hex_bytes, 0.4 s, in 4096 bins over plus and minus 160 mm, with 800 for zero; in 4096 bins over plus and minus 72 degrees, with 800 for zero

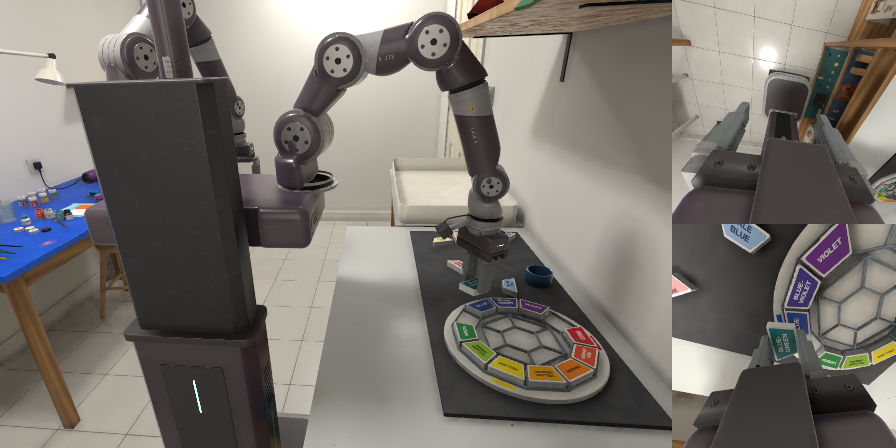R 287 437 709, 0 100 1, 39 1 -92, 36. L -297 319 1100, 0 100 0, 99 0 -11, 94. Base. Camera 1342, -1 38 92, 100 4 0

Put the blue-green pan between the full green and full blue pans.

5C798F8767F57FA51AB9B7FB7FF7FE800800800000800800800
